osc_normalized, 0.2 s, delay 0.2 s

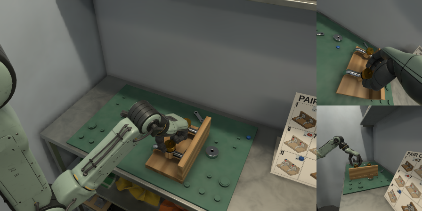R 491 -66 119, 0 -1 -100, 100 -5 0, 41, tips 19 26 148, 31 85 150, 9 86 150, -13 48 80. Base. Camera 7 -443 841, 56 49 -66, 64 -77 -3

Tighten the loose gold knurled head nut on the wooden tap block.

[-0.003, 0.005, -0.002, -0.008, -0.005, 0.464, 0.29, 0.000, 0.000, 0.000, 0.000, 0.000, 0.000, 0.000, 0.000, 0.000, 0.000, 0.000, 0.000, 0.000, 0.000, 0.000]
